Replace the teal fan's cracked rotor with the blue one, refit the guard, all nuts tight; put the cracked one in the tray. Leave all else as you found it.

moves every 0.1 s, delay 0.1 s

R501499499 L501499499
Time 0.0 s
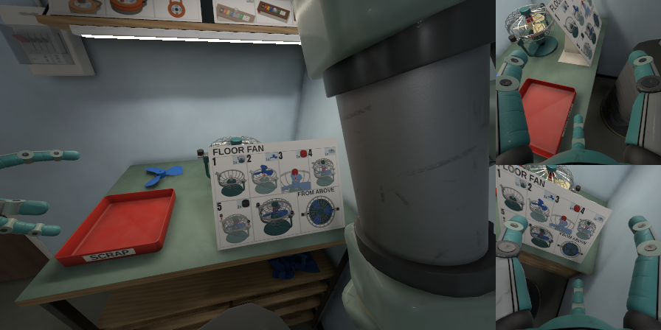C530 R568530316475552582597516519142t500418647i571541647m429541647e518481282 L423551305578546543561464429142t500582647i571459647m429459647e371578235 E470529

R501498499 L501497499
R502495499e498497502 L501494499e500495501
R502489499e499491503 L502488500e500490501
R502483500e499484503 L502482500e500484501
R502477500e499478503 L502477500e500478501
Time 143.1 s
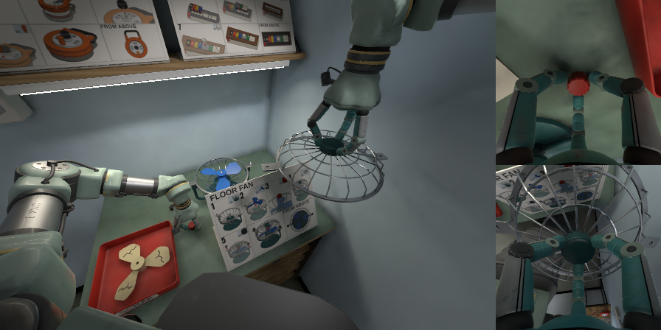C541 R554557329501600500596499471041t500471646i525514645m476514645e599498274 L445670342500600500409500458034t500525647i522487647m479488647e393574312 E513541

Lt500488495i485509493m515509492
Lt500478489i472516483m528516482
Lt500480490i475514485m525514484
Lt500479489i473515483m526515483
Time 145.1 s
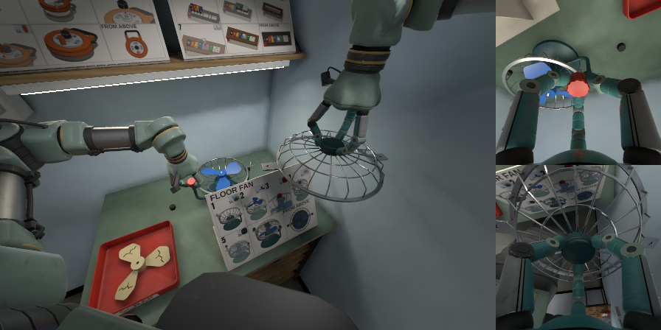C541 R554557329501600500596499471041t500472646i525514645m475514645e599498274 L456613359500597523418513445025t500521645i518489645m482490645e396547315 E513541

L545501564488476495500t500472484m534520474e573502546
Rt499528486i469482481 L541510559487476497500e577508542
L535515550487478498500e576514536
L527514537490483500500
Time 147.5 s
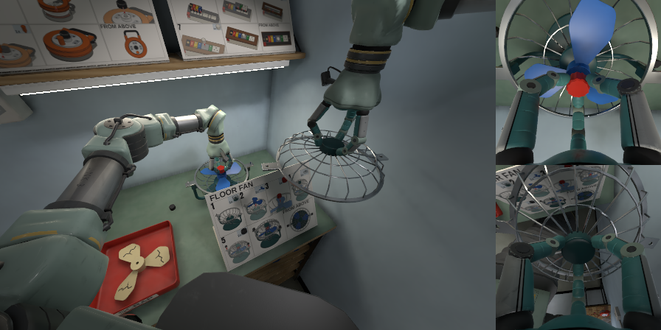C541 R554557329501600500596499471041t500472646i525514645m475514645e598498274 L475629387500600500446500416025t500521645i518489645m482490645e431558332 E513541

hold
hold
L500501498
L500503498
hold
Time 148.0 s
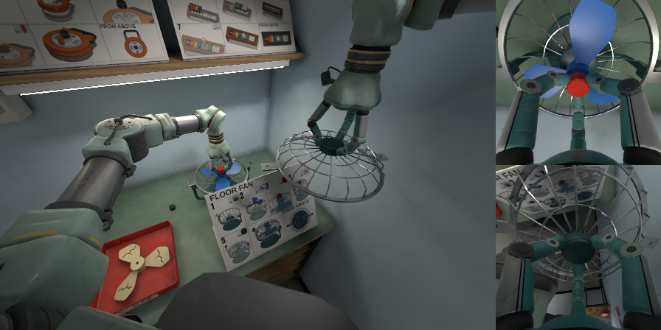C541 R554557329501600500596499471041t500472646i525514645m475514645e598498274 L475630387500600500446500416025t500521645i518489645m482490645e431558332 E513541

L501501499500503500500
L501500499500523500500
L501500499500545500500
L500500499500563500500
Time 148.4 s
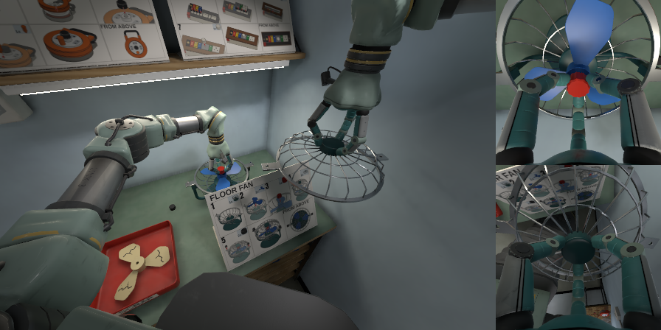C541 R554557329501600500596499471041t500472646i525514645m475514645e598498274 L475630387500600500431500428025t500521645i518489645m482490645e431558333 E513541

L500500499500572500500
L500500499501575500500
L500500499501576500500
L500500499500577500500t500474485i467519475m533520475
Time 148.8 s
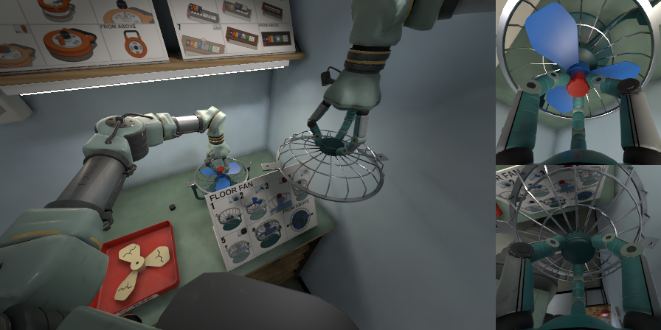C541 R554557329501600500596499471041t500472646i525514645m475514645e598498274 L475630387500600500400500497025t500521645i518489645m482490645e431556333 E513541

L500500499500577500500
L500500498500577500500
L500500498500577500500
L500500498500577500500t500473484i467520474m534520474
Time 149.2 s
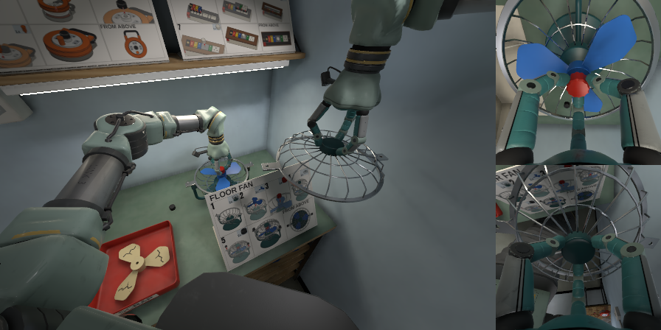C541 R554557329501600500596499471041t500472646i525514645m475514645e598498274 L475630387500600500430500572025t500521645i518489645m482490645e431555333 E513541

L500500499500577500500
L500500499500577500500
L500500499500577500500
L500500499501577500500i466521473m535521473
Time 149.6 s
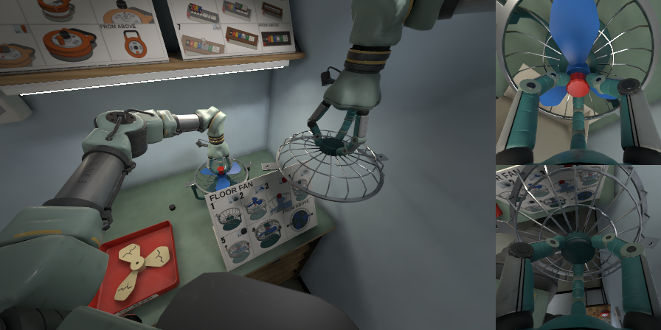C541 R554557329501600500596499471041t500472646i525514645m475514645e598498274 L475630387500600500506500600025t500520645i518489645m482490645e432554333 E513541

L500500499501577500500
L500500499501577500500
L500500499500577500500
L500500499500577500500
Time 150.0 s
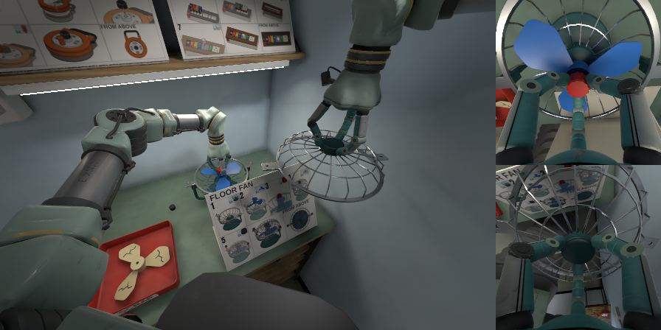C541 R554557329501600500596499471041t500472646i525514645m475514645e598498274 L475630387500600500578500563025t500520645i518489645m482490645e433553333 E513541

L500500499500577500500
L500500499500577500500
L500500499501577500500
L500500499501577500500
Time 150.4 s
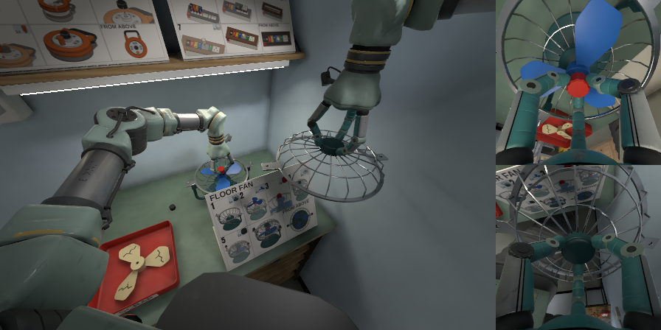C541 R554557329501600500596499471041t500472646i525514645m475514645e598498274 L475630387500600500599500485025t500520645i518489645m482490645e433552333 E513541

L500500499500577500500
L500500499500577500500
L500500499500577500500
L500500499500577500500
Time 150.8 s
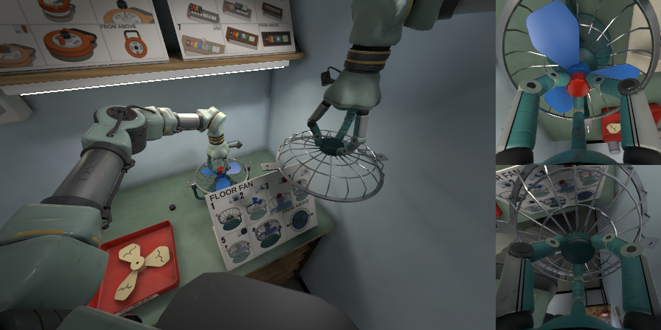C541 R554557329501600500596499471041t500472646i525514645m475514645e598498274 L475630387500600500556500417025t500521645i518489645m482490645e433551333 E513541

L500500499500574500500
L500500499500554500500
L500500499500532500500t500478488i473517481m528516481
Lt500492497i490506495m511506495
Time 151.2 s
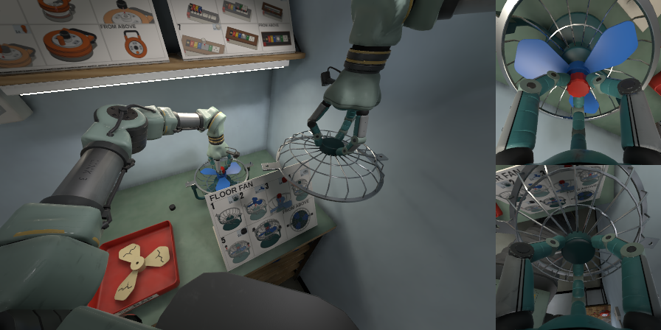C541 R554557329501600500596499471041t500472646i525514645m475514645e598498274 L475630387500600500495500400025t500521645i518489645m482490645e433551333 E513541

L501499499t500501500i500499500m499500500
Lt500502500i501499500m498499500
Lt500502500i502498500m498498500
Lt500503500i503498500m497498500
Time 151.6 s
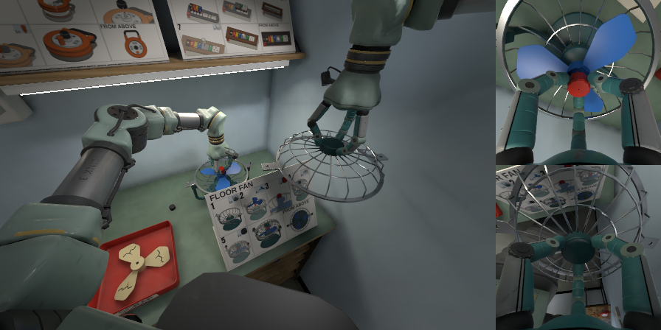C541 R554557329501600500596499471041t500472646i525514645m475514645e598498274 L475630387500600500491500400031t500524645i520488645m480489646e434551333 E513541

L500499498t500505500i505497500m495496500
Lt500506501i504498501m495497501
Lt500503501i503498501
Li502499501
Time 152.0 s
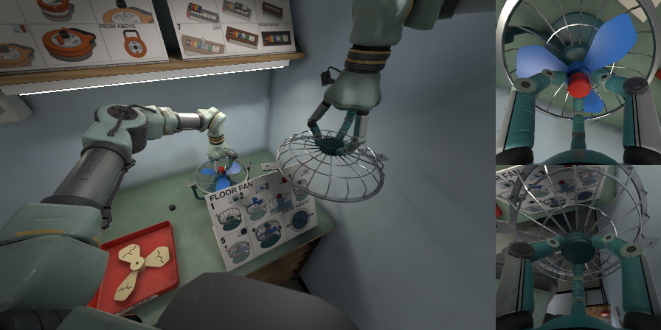C541 R554557329501600500596499471041t500472646i525514645m475514645e598498273 L475631387500600500490500400042t500530646i525485646m475486646e433551332 E513541

hold
L500498498
L500498497m500499500
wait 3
L500497498501477500500
L500496498501454500500
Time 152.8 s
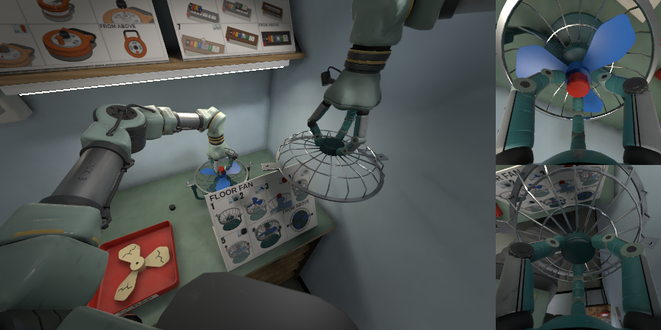C541 R554557329501600500596499471041t500472646i525514645m475514645e598498274 L475630386500600500495500400043t500529646i525485646m474485647e433550332 E513541

L500496498500435500500
L500497498500428500500
L500498498500425500500
L500498498500424500500
